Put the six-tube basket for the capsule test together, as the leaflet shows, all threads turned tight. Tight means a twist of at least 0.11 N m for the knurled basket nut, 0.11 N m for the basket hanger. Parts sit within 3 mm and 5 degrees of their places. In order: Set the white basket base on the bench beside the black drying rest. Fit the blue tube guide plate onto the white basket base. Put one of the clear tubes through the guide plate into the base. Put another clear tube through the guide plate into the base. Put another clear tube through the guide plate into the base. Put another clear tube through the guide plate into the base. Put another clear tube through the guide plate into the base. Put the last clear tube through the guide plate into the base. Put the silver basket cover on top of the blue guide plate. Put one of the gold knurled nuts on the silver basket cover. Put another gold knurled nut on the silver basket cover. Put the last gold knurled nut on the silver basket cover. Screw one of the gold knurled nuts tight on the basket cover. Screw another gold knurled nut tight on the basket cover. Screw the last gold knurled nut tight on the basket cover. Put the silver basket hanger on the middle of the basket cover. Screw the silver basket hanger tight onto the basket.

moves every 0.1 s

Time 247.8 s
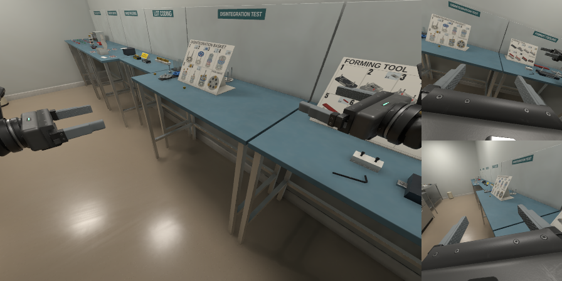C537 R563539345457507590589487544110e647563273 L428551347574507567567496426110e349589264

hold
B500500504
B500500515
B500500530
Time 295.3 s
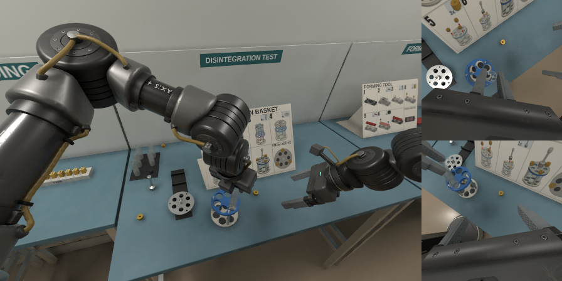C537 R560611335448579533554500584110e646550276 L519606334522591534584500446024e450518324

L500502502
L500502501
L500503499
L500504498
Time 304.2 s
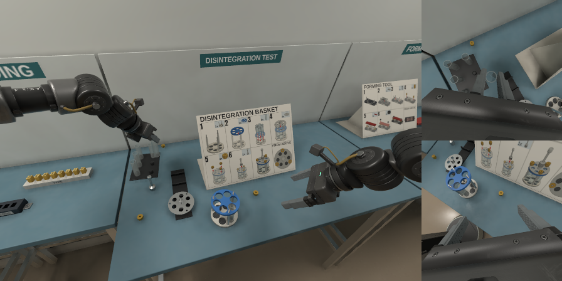C537 R560611335448579533554500584110e646550276 L445603390524583549589500455024e383532315

L550496465497503502500
L551497465496503502500e528484511
L551498464496503502500e532484512
L551496465496502502500e535484512
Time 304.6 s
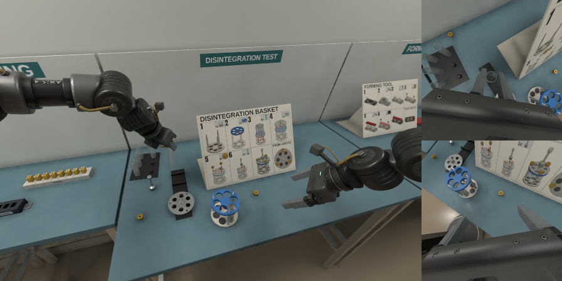C537 R560611335448579533554500584110e646550276 L463602378524586545588501452024e394526319

L551497464497502502500e537487512
L550497465497502501500e541485510
L550497464497503501500
L550496465496503502500
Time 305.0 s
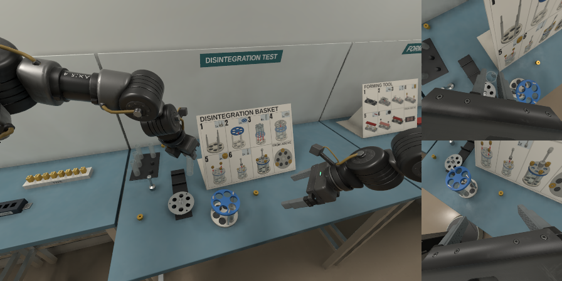C537 R560611335448579533554500584110e646550276 L482600364523588541586501450024e409520323

L550497465496503502500
L550498465496503502500
L549500466497503502500
L544503468497502502500
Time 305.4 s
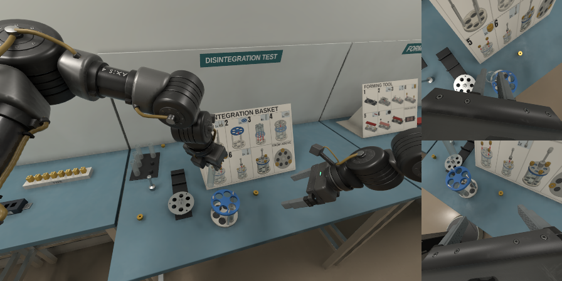C537 R560611335448579533554500584110e646550276 L504600349522591536584501446024e429517325

L529510479
L514516490e517506503
L503513498
L499506500
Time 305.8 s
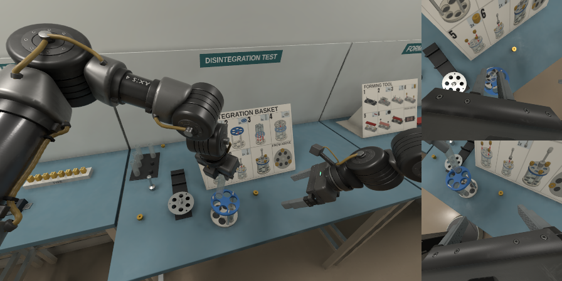C537 R560611335448579533554500584110e646550275 L510605345522591534584501446024e439518325

hold
hold
hold
hold
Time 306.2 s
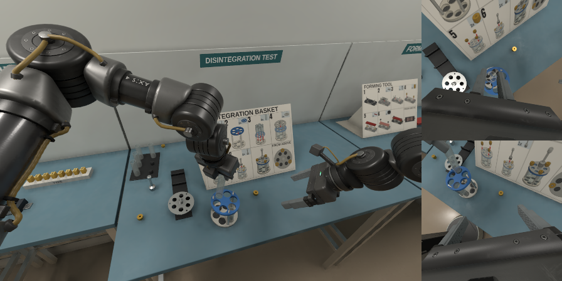C537 R560611335448579533554500584110e645550276 L509605345522591534584501446024e438518326

hold
L499502500
L500504500
L501505500
